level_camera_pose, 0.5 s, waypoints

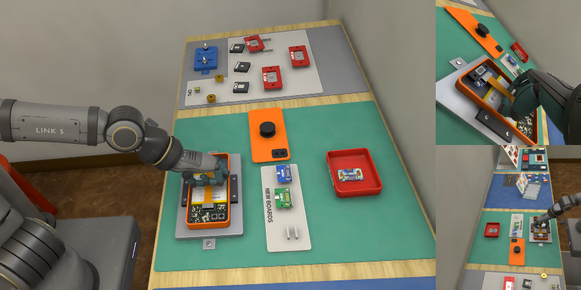R -98 589 481, 5 100 0, 100 -5 -4, 5, tips 14 26 90, 15 52 91, 6 36 61. Camera 611, -10 70 71, 99 14 0
R475647370505600500600495496005t500500500i500500500m500500500

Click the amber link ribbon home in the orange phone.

R475645370505600500600495496013t500495501i499505500m500500502
